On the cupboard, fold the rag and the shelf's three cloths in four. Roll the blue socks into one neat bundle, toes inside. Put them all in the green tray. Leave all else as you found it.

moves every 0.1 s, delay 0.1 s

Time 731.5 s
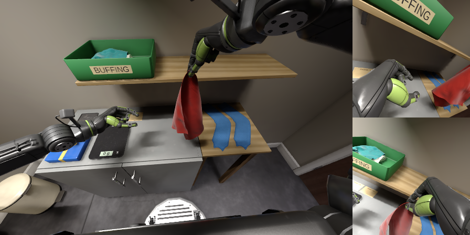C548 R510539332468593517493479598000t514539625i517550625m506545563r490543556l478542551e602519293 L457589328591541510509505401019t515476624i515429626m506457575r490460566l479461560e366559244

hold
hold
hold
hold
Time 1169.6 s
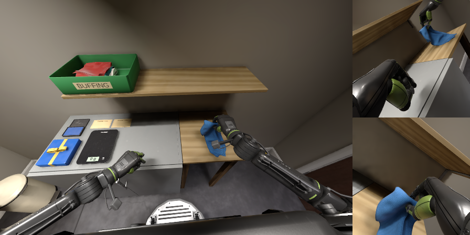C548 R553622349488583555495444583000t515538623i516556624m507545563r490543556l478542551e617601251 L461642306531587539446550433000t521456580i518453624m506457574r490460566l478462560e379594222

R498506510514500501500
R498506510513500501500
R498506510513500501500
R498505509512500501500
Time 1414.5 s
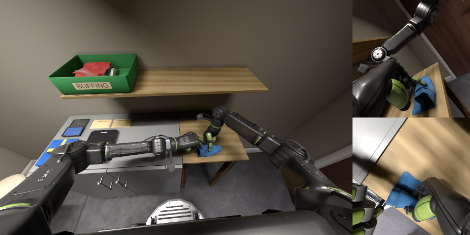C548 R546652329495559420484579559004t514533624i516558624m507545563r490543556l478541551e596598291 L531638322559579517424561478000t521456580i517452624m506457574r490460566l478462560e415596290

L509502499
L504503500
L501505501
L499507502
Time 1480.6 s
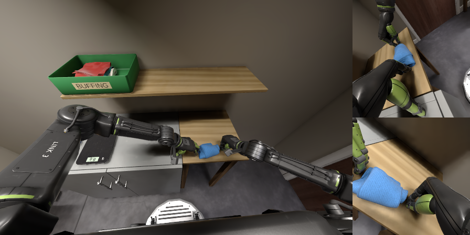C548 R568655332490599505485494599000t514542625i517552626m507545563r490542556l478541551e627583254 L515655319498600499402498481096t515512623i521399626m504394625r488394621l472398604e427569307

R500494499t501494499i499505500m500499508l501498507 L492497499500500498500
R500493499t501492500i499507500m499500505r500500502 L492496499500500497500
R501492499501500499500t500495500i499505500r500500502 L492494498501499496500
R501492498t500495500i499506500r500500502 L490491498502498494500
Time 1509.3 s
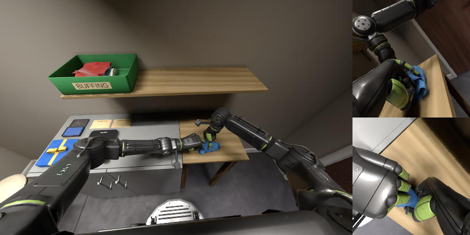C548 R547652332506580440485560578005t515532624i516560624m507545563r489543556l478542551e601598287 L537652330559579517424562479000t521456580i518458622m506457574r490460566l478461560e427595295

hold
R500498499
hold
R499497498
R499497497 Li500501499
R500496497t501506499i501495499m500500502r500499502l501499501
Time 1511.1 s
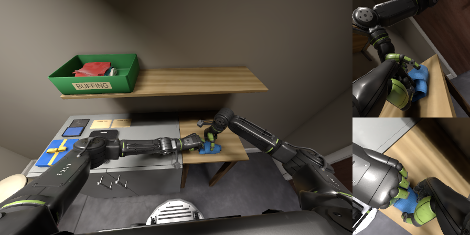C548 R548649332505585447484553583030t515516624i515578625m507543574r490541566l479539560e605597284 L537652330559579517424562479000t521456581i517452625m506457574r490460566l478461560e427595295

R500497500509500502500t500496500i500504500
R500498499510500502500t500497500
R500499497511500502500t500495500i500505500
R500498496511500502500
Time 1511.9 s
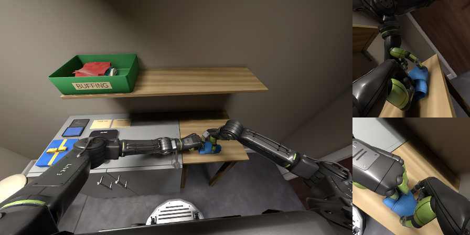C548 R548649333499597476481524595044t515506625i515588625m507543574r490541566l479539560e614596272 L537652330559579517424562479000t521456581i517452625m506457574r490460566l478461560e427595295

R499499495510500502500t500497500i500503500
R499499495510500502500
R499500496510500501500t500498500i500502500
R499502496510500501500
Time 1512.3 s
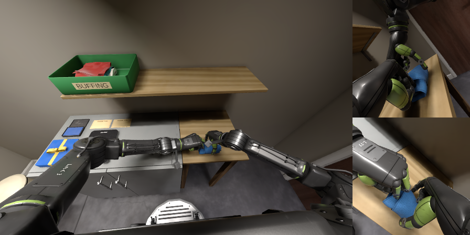C548 R548649332496600494481505598050t515502625i515592625m507543574r490541566l479539560e617595265 L537652330559579517424562479000t521456581i517452625m506457574r490460566l478461560e427595296

R499502496509500501500t500498500i500502500
R499501496507500500500
R499501497504500500500
R499500498502500500500
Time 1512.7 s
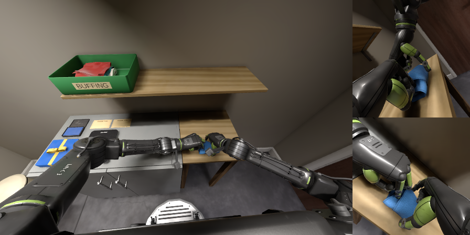C548 R548650332495600508481491598054t515500625i515594625m507543574r490541566l479539560e618596260 L537652330559579517424562479000t521456581i517452625m506457574r490460566l478461560e427595296

hold
R499499499
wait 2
R499500499
R499502499
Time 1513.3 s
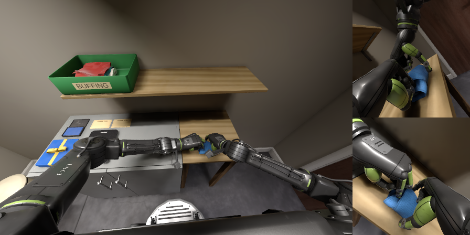C548 R548650332495599509481490598054t515500625i515594625m507543574r490541566l479539560e618596259 L537652330559579517424562479000t521456581i517452625m506457574r490460566l478461560e427595296

R500504498500501500500
R500505498501501501500
R500505499501501501500
R500505499501501500500
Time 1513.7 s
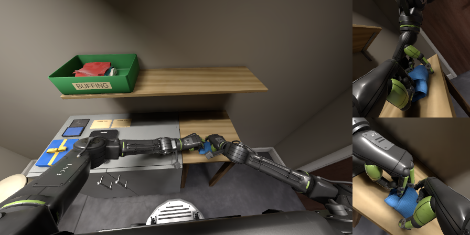C548 R548653331494599510482489598054t515500625i515594625m507543574r490541566l479539560e618597259 L537652330559579517424562479000t521456581i517452625m506457574r490460566l478461560e427595296

R499503499
R499502498501501500500
Rt500504501i500495501m500500499r500500499l500500499
R499499499501500500500t500504500i500495500m499500500r500499500l500500499
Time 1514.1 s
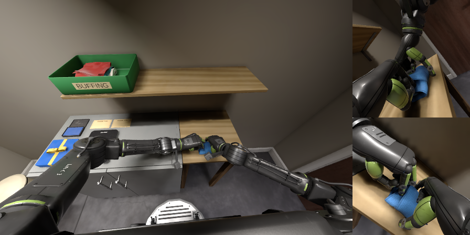C548 R548655331494599511483488598054t515500625i515594625m507543574r490541566l479539560e618598258 L537652330559579517424562479000t521456581i517452625m506457574r490460566l478461560e427595296

R499499500502500500500t500502500i500498500 L500498499
R499499499502500501500t500506500i500495500m500500498r500500498l500500498
R499498499502500501500t500503500i500498500m500501500r500501500l500500501 L499497499
R500498499503500500500i500497500m500500501r500500501e501498500 L498495499
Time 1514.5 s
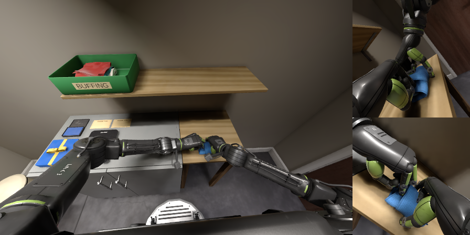C548 R548655331494599513483486598047t515504625i515589626m506543574r490540565l479539558e618599257 L537652330559579517424562479000t521456581i517452625m506457574r490460566l478461560e427595296

R499499499503500500500t500502499i500498499 L498492499
Ri500497500 L497489498
R499499499502500500500t500503500i500497500 L496487498
R499499499503500500500i500497500 L496486498
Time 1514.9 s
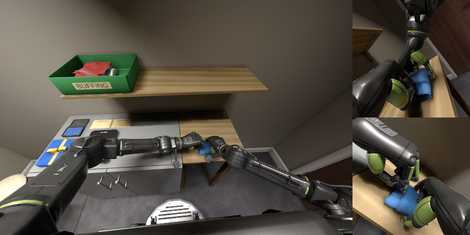C548 R548654332493598517484482597041t515508624i515585625m506543574r490540566l478539560e618598256 L536648330559579517424562479000t521456581i517452625m506457574r490460566l478461560e425594296

R499499499503500501500t500506500i500493500m500500498r500501498l501500498 L496487498
R499498499503500501500t501511499i501489499m500500497r500500497 L496488498
R500499499503500500500t500512499i501488499m500500497r500500497l501500497 L495490498
R499499499504500500500t500512499i501489499m500500497r500500497 L493492498
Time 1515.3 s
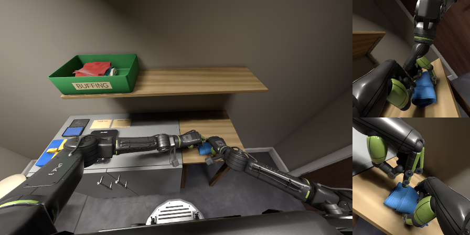C548 R548654332492597521484478596027t516516624i516575625m506543572r490540564l479539558e618599254 L534643329559579517424562479000t521456581i517452625m506457574r490460566l478461560e422593296

R499499499504500501500t500510499i500491499m500500497r500500497l501500497 L491494497
R499499499504500501500m500500497r500500497 L488496496500499499500
R499499499505500500500t500503500i500497500m500500497r500500497l500500498 L483497495500499498500
R499499499505500501500i500499500l500500498 L479497494501499498500
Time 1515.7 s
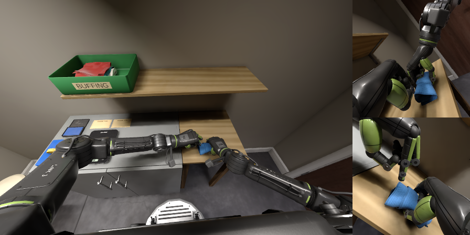C548 R548654332491596526484472595013t515526623i516566624m506543568r490540561l479539555e618600252 L531641329560578517425562478000t521456581i517452625m506457574r490460566l478461560e417592294

R499498499504500501500t500499500i500501500m501500500r500501500l501500500 L477497494501499498500
R499499499504500501500t500498501i499503501m500501503r500500502l500500502 L477497494501499497500
R499499499504500500500t500497501i499505501m500500505r499501505l500500505 L477498495500499497500
R500499499503500500500t500499501i500502501m500500506r499500506l500500505 L480498495500499498500
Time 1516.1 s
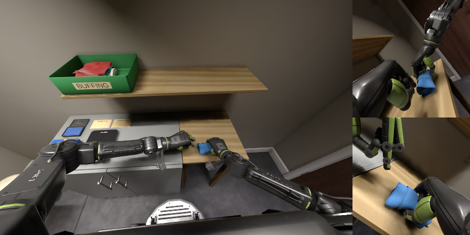C548 R548654332490594533484465592016t515524624i515568625m506544569r491540561l479539555e618601249 L520640326562576520428565478000t521456581i517452625m506457574r490460566l478461560e409592290

Rt500506499i500495499m500500504r500500503l500500503 L485498496501499498500
R500499499501500500500t501511498i501490498m500500499r500501498l500500498 L490499497
R499499499501500500500m500500497r500500497 L495499499
Rt500504499i500496499m500500497r500500497
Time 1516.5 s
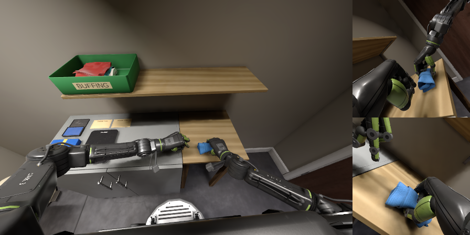C548 R548654332490593536484463592009t516530623i516564624m506543571r490541563l479539557e617601248 L515640325564574521429567477000t521456581i517452625m506457574r490460566l478461560e403591286

Rt499500500i500499500m500500497r500500497l501501498 L500499499
Rt500499500i500501500r500501498
Ri500501501m500500499
Rm500500501r500500501l500500501
Ri500499500m500500502r500500502
R500498499t500506499i500493498m500500501r500500501
R500497500t500510498i501490497m500501498r500501498l500500498
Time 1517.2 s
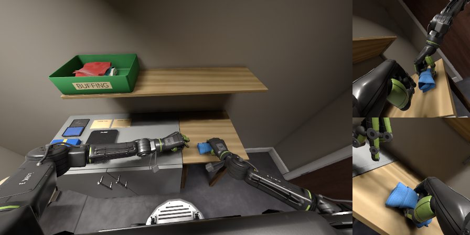C548 R548654332490593536484463591011t515528624i516565625m507543569r490541561l479540556e617602248 L515640325564574521429567477000t521456581i517452625m506457574r490460566l478461560e403591286

Rm500500497
R499498499t501508498i501493498m500500497r500500497
Rm500500497r500501497l500501498
hold
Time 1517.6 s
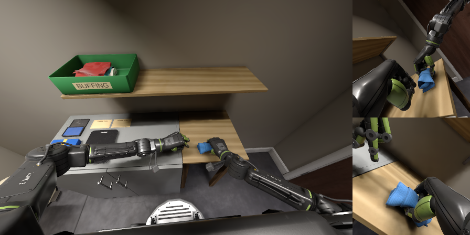C548 R548653333490593536484463591005t515532623i516561624m507544566r490542559l478540554e617601248 L515640325564574521429567477000t521456581i517452625m506457574r490460566l478461560e403591286

Ri501493498m500501498r499501498l500501498
Rt501508498m500501498
hold
Rr500501499
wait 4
R500497499
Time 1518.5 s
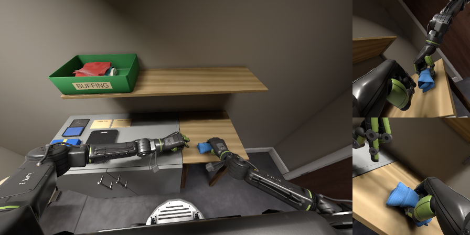C548 R548653332490593536484463591005t515533623i516561624m507545563r490543556l478541551e617601248 L515640325564574521429567477000t521456581i517452625m506457574r490460566l478461560e403591286

R500495499
R499492499
R499489499500499500500
R499488499499499500500
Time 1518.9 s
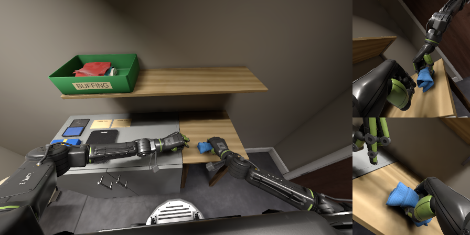C548 R548651332490593536484463591005t515533623i516561624m507545563r490543556l478541551e618601248 L515640325564574521429567477000t521456581i517452625m506457574r490460566l478461560e403591286

R499488499499499499500
R499487499499498499500
R499485499499498500500
R499483499498497499500
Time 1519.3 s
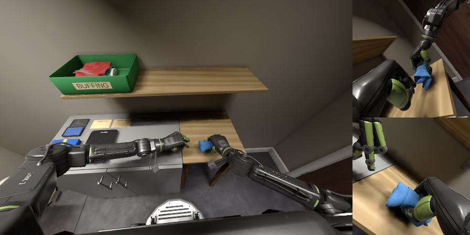C548 R548647332490593534482464592005t515533623i516561624m507545563r490543556l478541551e620597250 L515640325564574521429567477000t521456581i517452625m506457574r490460566l478461560e403591286

R500481498498496499500
R499481497498496499500
R499481498498496499500
R499483498498496499500 L499499499
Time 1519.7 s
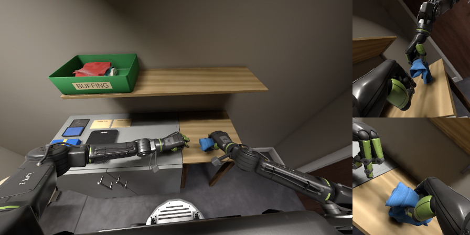C548 R548638332489595531476468592005t515533623i516561624m507545563r490543556l478541551e623591253 L515640325564574521429567477000t521456581i517452625m506457574r490460566l478461560e403591286

R499484498498497499500
R499488498499498499500
R500492498499498499500
R500496498
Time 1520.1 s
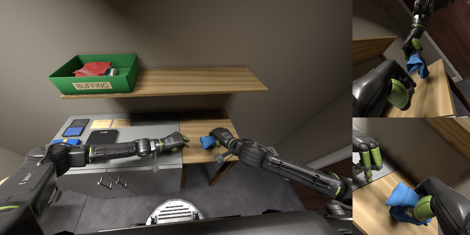C548 R548633331489595528472470591005t515533623i516561624m507545563r490543556l478541551e625586255 L515640325564574521429567477000t521456581i517452625m506457574r490460566l478461560e403591286

hold
hold
hold
hold
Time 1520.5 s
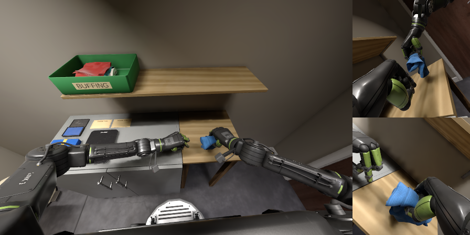C548 R548632331489596527471471591005t515533623i516561624m507545563r490543556l478541551e626585256 L515640325564574521429567477000t521456581i517452625m506457574r490460566l478461560e403591286

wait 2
R499498499
R499496499500499500500 L497498498
R499493498500498499500 L494498497500499500500
R499488497499496499500 L491497496499497501500
R499485497498494499500 L487496495499496501500
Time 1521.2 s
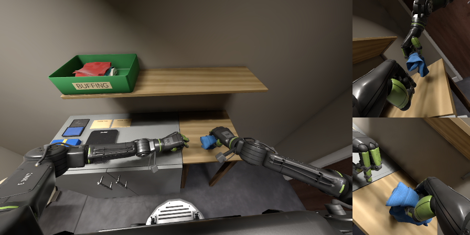C548 R548631331489596527469471591005t515533623i516561624m507545563r490543556l478541551e626584256 L514640325563574521429567477000t521456581i517452625m506457574r490460566l478461560e402591285

R499481497498492498500 L484496493499495501500
R499478496497491498500 L482495493499494501500
R499476496497491498500 L480495492499493502500
R499475497498491498500 L479495492499493502500
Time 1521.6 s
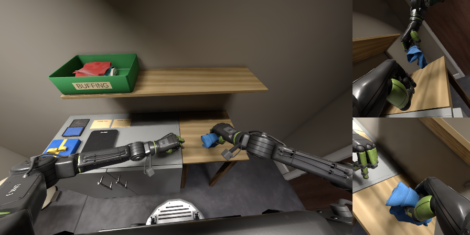C548 R548625330489597523460475588005t516533623i516561624m507545563r490543556l478541551e629576258 L508638323561576524430565471000t521456581i517452625m506457574r490460566l478461560e396595276

R499475498499491499500 L479496492499493502500
R498475498499491499500 L479496493499493502500
R498476499499492500500 L479497493499494502500
R498476500500493500500 L480497493499494502500
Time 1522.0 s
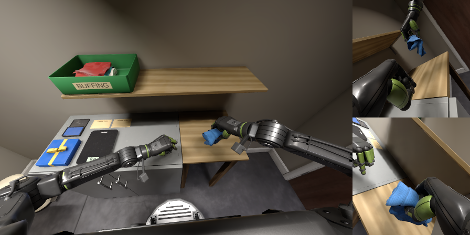C548 R547613329488598518446479582005t516533623i516561624m507545563r490543556l478541551e631568259 L498637320554579529431562462000t521456581i517452625m506457574r490460566l478461560e390601262

R498475501501494500500 L482498493499494502500
R498474501501493501500 L483499493499495501500
R497473501500493501500 L481500494499495502500
R496471501500493500500 L480500494499494502500
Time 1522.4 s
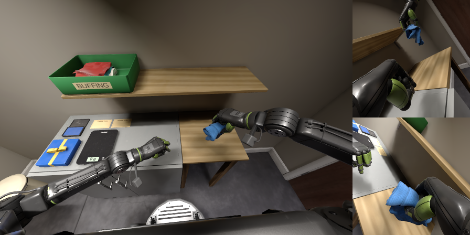C548 R546602329486597517438478575005t516533623i516561624m507545563r490543556l478541551e631564260 L489636317549581532433559455000t521456581i517452625m506457574r490460566l478461560e387602251

R496470501501493501500 L480500493498494502500
R496470502501493501500 L480500492498494502500
R495470501501494501500 L479499493498494502500
R495470501501494501500 L479500493498494502500
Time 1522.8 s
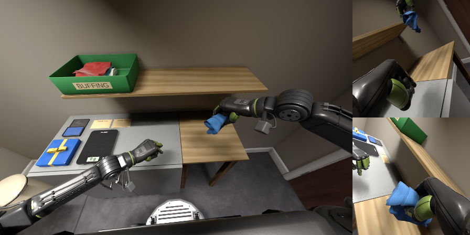C548 R545589330483597516430476568005t516533623i516561624m507545563r490543556l478541551e631564263 L480636315544583534435555448000t521456581i517452625m506457574r490460566l478461560e384601242

R496471501501494501500 L480500493499494502500
R497471501501494501500 L481500493499494502500
R497472501501495500500e495498514 L482500493498495502500
R497473500501495500500 L482501494498495502500
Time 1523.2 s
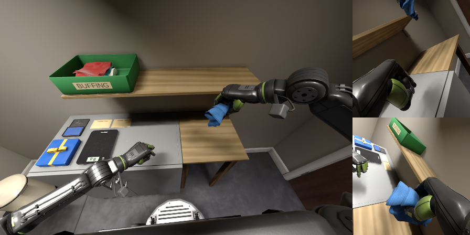C548 R543576331480597516425474561005t516533623i516561624m507545563r490543556l478541551e629565269 L471637312538585536439552440000t521456581i517452625m506457574r490460566l478461560e381599233

R498473499500495501500 L484500495498495502500
R498473498500495501500 L486500495499496502500
R498472498501496501500 L488500496499497501500
R498470497501496501500 L491500496499497501500
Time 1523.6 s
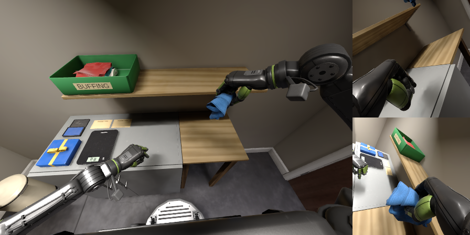C548 R542565331478596515421473554005t516533623i516561624m507545563r490543556l478541551e626564275 L464638310533587536442548435000t521456581i517452625m506457574r490460566l478461560e380596227

R498469496500495501500 L494499497
R499469496500495501500 L496499498
R499470496501496501500 L498499499500499500500
R498471495501496501500
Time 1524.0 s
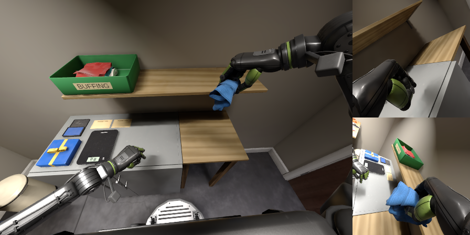C548 R541554330475596514418472549005t516533623i516561624m507545563r490543556l478541551e622562282 L461638309531588536443547433000t521456581i517452625m506457574r490460566l478461560e379594224

R498472494500496501500
R499473495500496500500
R499475495501497500500
R499478495501497501500
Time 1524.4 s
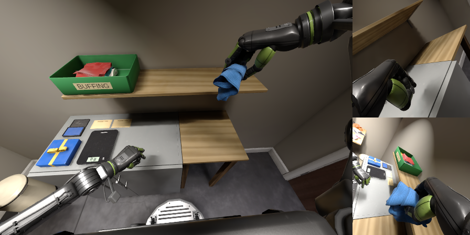C548 R541540328473595513415470543004t516533623i516561624m507545563r490543556l478541551e618557289 L461638309531588536443547432000t521456581i517452625m506457574r490460566l478461560e379595224

R499482496
R500485497500498501500
R500489497
R500493497
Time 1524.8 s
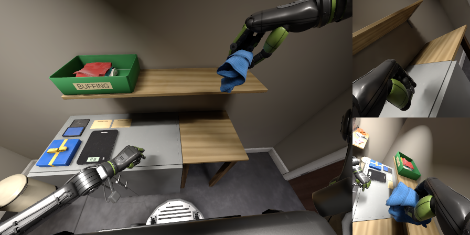C548 R540532326472595513414469540004t516533623i516561624m507545563r490543556l478541551e616554292 L461638309531588536443547432000t521456581i517452625m506457574r490460566l478461560e379595224

R499496498
hold
hold
hold
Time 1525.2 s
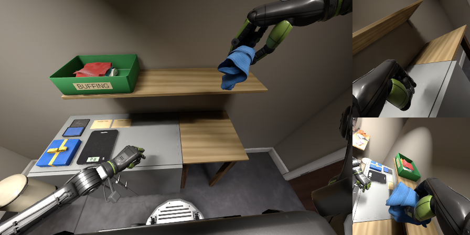C548 R540530326471595513414469540004t516533623i516561624m507545563r490543556l478541551e615553293 L461638309531588536443547432000t521456581i517452625m506457574r490460566l478461560e379595224

hold
R501499498
hold
R501499498 L501499499
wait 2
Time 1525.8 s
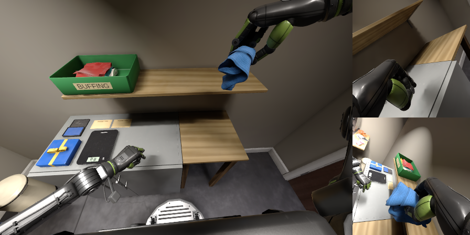C548 R540530326471595512414469540004t516533623i516561624m507545563r490543556l478541551e615553293 L461638309531588536443547432000t521456581i517452625m506457574r490460566l478461560e379595224

hold
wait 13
B500502502
B501511509
B502521517
